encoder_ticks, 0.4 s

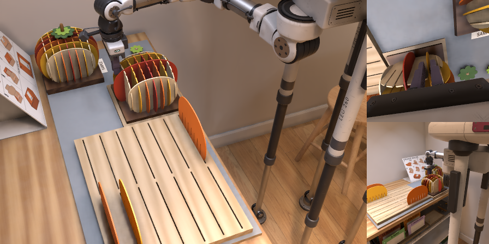R joints 76 94 -86 93 -86 95 -164, 713 -273 135, 0 0 -100, 1 -100 0, 13. Torso joints 681. Base. Camera 926 901 1016, -26 -68 -69, -94 35 1
2916,3118,1075,3101,1069,3124,184,13,681,0,0,2048

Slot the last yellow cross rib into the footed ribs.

2886,3189,1137,3076,1141,3185,253,13,681,0,0,2048
